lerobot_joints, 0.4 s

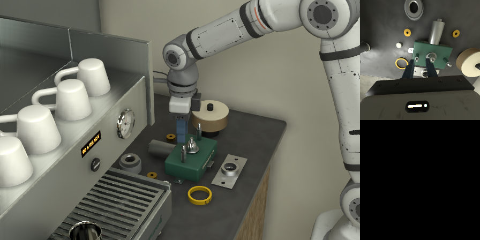R joints 12 16 108 0 55 -26, 525 -104 125, 0 -1 -100, 23 -97 1, 30. Torso joints 502. Base. Camera 121 906 864, 32 -78 -54, -93 -37 0
{"j1.pos": 12.5, "j2.pos": 16.3, "j3.pos": 108.0, "j4.pos": -0.3, "j5.pos": 55.5, "j6.pos": -25.5, "grip.pos": 27, "t1.pos": 501.7, "forward.pos": 0.0, "left.pos": 0.0, "turn_left.pos": 0.0}

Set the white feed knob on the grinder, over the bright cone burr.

{"j1.pos": 3.3, "j2.pos": 20.7, "j3.pos": 111.0, "j4.pos": -0.2, "j5.pos": 48.4, "j6.pos": -38.2, "grip.pos": 27, "t1.pos": 501.8, "forward.pos": -0.2, "left.pos": 0.0, "turn_left.pos": 0.0}
